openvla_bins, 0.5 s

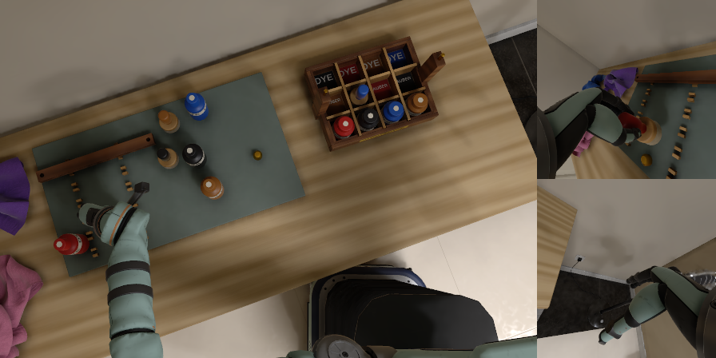R 760 21 931, 0 12 99, 31 -94 12, 81, tips 13 -10 103, 18 89 104, 3 90 105. L -342 76 1045, 0 13 99, 98 18 -2, 19, tips 13 -22 104, 18 -54 105, 3 -54 105. Base. Camera 1978, 0 -12 -99

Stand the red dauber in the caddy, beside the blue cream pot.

128 128 128 128 128 128 255 128 128 128 128 128 128 128 128 128 147 110 82 128 129 135 13 127 127 128 128 128 128 128 128 128 128 128 128
